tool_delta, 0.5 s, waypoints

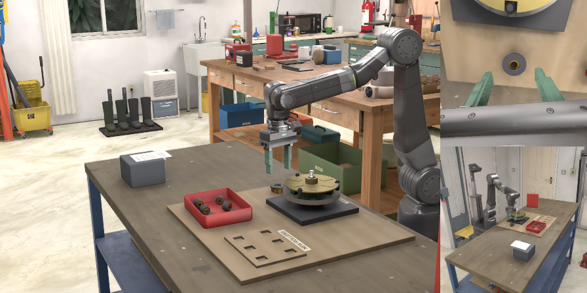R 159 531 1621, 0 100 -1, -81 -1 -58, 62. Base. Camera 1705, -1 27 96, 100 3 0

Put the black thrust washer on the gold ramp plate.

R497501554501500499500 B500500500
